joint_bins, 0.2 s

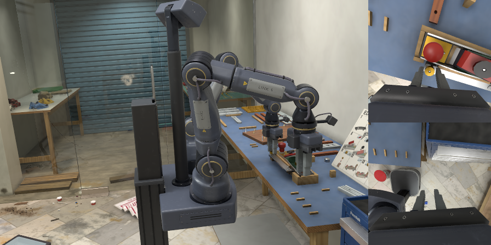R joints 12 -8 -11 107 -21 74 -27, 302 -400 1089, 0 0 -100, 16 -99 0, 23. L joints -18 32 -28 105 -8 45 12, 450 251 927, 0 0 -100, 22 -98 0, 31. Torso joints 532. Base. Camera -147 -1337 1499, 10 97 -24, 99 -12 -6

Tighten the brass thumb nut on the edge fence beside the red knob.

128 128 128 128 128 128 128 53 112 133 107 129 144 127 199 72 128 128 128 128
